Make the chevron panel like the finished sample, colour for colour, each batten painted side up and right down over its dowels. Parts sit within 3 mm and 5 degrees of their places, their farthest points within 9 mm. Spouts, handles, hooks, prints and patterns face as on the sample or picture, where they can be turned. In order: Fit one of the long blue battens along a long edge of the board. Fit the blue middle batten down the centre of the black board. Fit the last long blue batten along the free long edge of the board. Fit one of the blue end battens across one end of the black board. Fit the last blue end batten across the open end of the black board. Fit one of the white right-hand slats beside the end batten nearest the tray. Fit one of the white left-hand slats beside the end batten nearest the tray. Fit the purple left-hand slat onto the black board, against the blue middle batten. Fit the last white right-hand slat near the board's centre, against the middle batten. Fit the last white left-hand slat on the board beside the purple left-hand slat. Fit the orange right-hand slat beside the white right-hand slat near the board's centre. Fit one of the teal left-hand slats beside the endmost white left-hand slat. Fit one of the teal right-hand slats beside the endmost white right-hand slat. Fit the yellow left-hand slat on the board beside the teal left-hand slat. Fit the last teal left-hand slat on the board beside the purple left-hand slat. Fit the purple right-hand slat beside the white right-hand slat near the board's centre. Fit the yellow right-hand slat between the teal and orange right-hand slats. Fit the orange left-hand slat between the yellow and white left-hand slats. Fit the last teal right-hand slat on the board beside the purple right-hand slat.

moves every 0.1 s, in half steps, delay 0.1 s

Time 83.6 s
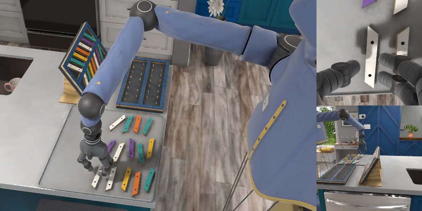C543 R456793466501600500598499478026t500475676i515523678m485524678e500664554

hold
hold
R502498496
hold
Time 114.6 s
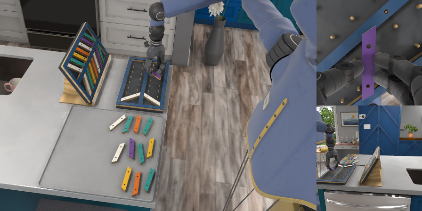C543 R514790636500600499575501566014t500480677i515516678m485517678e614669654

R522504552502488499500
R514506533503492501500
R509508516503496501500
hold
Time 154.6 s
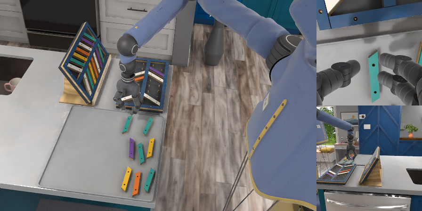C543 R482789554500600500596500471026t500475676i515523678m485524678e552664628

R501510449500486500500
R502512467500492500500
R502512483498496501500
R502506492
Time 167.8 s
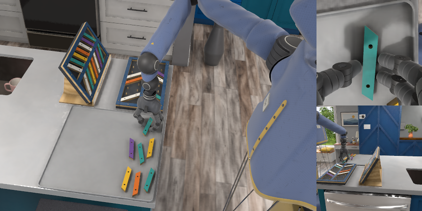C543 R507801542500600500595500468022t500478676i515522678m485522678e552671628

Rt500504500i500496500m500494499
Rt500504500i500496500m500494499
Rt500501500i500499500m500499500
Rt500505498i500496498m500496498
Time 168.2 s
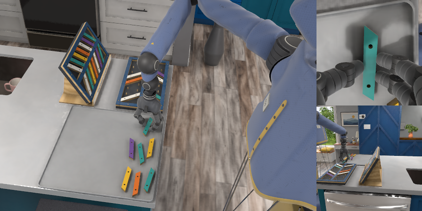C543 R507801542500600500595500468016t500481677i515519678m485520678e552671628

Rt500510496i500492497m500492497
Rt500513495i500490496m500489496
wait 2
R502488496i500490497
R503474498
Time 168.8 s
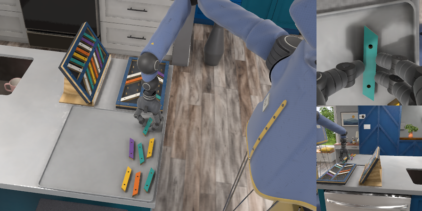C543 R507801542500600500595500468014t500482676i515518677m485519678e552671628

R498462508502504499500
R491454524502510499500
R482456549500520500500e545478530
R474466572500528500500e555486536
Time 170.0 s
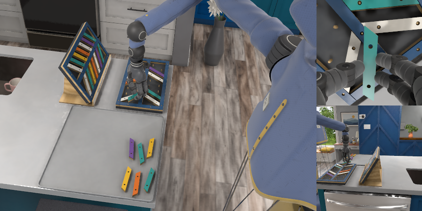C543 R490789587501600500562499421014t500482676i515518678m485519678e574666641

R476504564501524502500
R484506548503518501500
R489506529503512501500
R495508512503506501500
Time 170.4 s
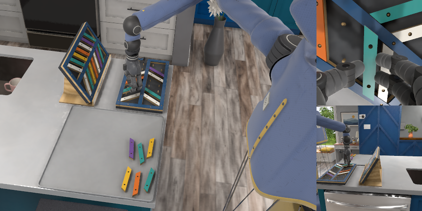C543 R485791600500600499548499412014t500482676i515518678m485519678e576667643

R501504502
R503498498501500502500
hold
R501496497
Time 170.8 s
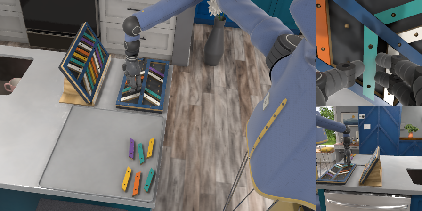C543 R484792602500600500546500411014t500482676i515518678m485519678e576668643

hold
R500502496
R500508496498500501500
R500508496
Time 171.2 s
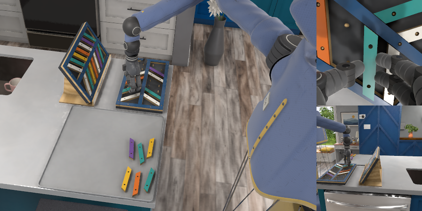C543 R484793602500600500546500411014t500482676i515518678m485519678e576668643

R502506499
R503504498
R502506496
R502508496
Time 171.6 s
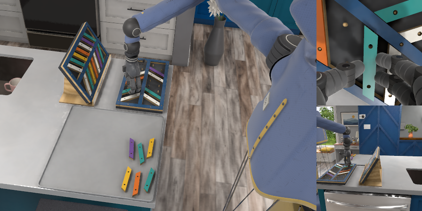C543 R484795602499600499546500411014t500482676i515518678m485519678e576669643

R501508497
hold
hold
Rt500509496i500492497m500493498
Rt500503499i500497499m500498499
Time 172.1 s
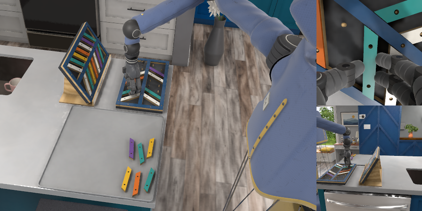C543 R484797602500600499546499411014t500482676i515518678m485519678e576670643

Rt500499500i500501500m500501500
Rt500498500i500503500m500502500
Rt500497500i500504500m500504500
Ri500504500m500504500
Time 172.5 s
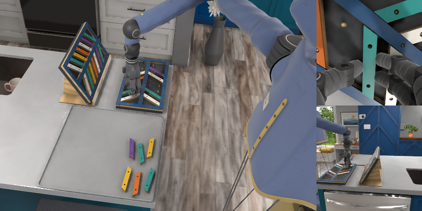C543 R484797602500600499546499411016t500480676i515518677m485519678e576670643

Ri500505501m500505501
Ri500505501m500505501
R502494496i500505501m500505501
R502478496i500506501m500506501
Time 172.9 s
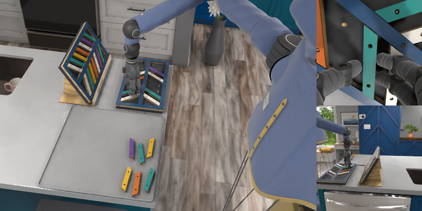C543 R484797602500600499546500411020t500477676i515520677m485520677e576670643

R502462499
R495468512t500499500i500501501m500501501
R489484525502500499500m500498500e494492497
R490494522t500498500m500498500
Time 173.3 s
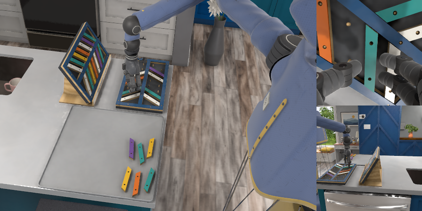C543 R483791603499600499546500411026t500477676i515525678m485526678e577668643

R494500513i500499500
R500510504
R503516498
R502516496
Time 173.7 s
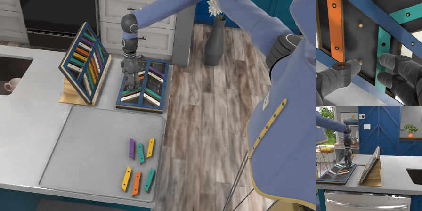C543 R481792607500600500546500411026t500475677i515524678m485524678e576668643

R502512496
hold
hold
hold
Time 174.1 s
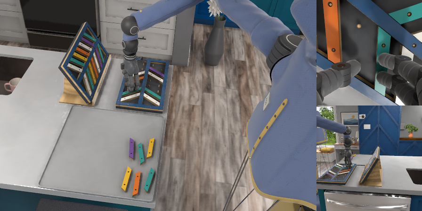C543 R482794606500600500546500411025t500475677i515523678m485523677e576669643

R502494499m500501501
R502484496i500501501
R507474480503494501500
R514468460502488499500
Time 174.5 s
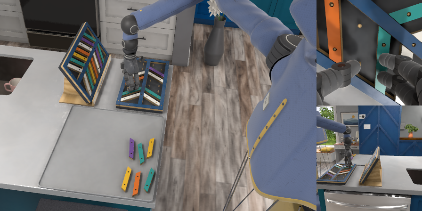C543 R481793606500600500546500411026t500475677i515524678m485524678e576669643

R520474434500482500500e490488494
R527484414500478500500e483490491
R530492403500474500500e478498490
R530494398500472500500e471498485
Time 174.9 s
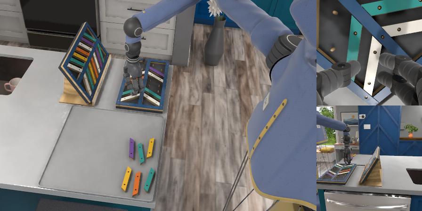C543 R486789591500600501559501419026t500475677i515524678m485524678e574666642

R530496395499472498500e464496481
R531498397499472498500e460500479
R530496398497472499500e458498475
R532498394497470499500
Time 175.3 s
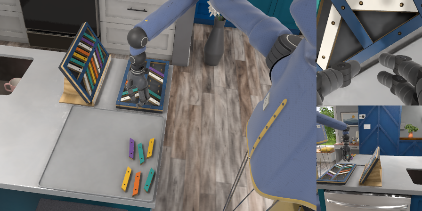C543 R493789568500600501575501434026t500475677i515524678m485524678e566665638

R533498396499470498500
R531496397499472498500
R530498395498472501500e446498462
R530498395498472501500e443496456
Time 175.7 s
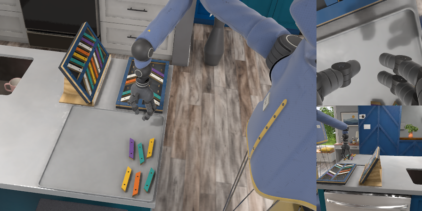C543 R499789545500600501588500453026t500475677i515524678m485524678e554664630

R531496397499472498500e437500450
R531498397499472498500e436506444
R528502404500474500500e441504448
R528508415499476498500e447512447
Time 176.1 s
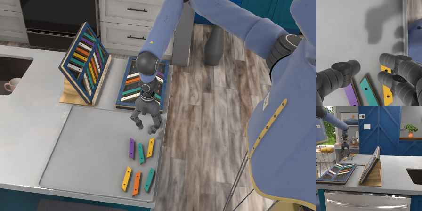C543 R505789525500600501596501470026t500475677i515524678m485524678e539663617

R522506430497480499500e460506458
R518512446498486501500e470512467
R512512465500492500500
R508512482499496498500
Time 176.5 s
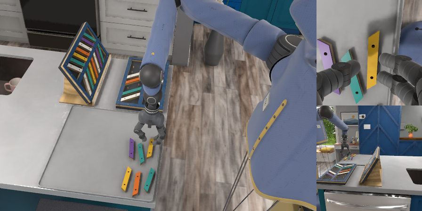C543 R510791510499600501599501485026t500475677i515524678m485524678e528664606

R503506494
hold
hold
hold
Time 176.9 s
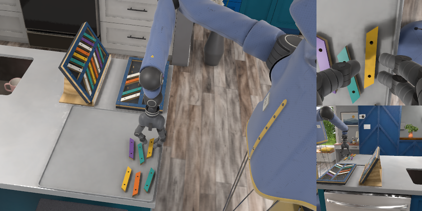C543 R510793508500600500599500487026t500475677i515524678m485524678e527666604

R502510496
R505524497
R505528497
R503526498501498502500
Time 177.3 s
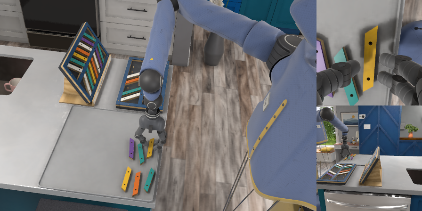C543 R511797507500600500599500487026t500475677i515524678m485524678e526668604

R503522498
R501514497
R501506497
hold
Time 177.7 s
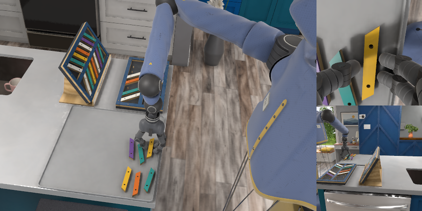C543 R511801507500600500599500488026t500475676i515524678m485524678e525672603

hold
Rt500505500i500494500m500495500
hold
Rm500494500
Rt500505500i500493499m500494500
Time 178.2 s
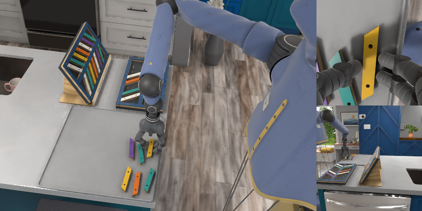C543 R511801507500600500599500488021t500478677i515522679m485521678e525672604

Rt500505500i500493499m500498500
Rt500499500i500493499m500500499
Rt500504498i500497498m500494498
Rt500509496i500493497m500489496
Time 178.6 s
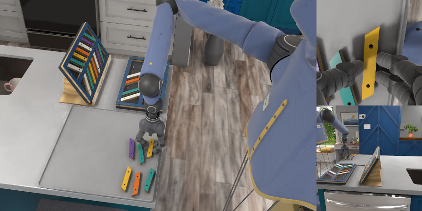C543 R511801507500600500599500488016t500481677i515519679m485520679e526672604

Rt500514495i500490496m500487496
hold
Rt500513495m500489496
hold
hold
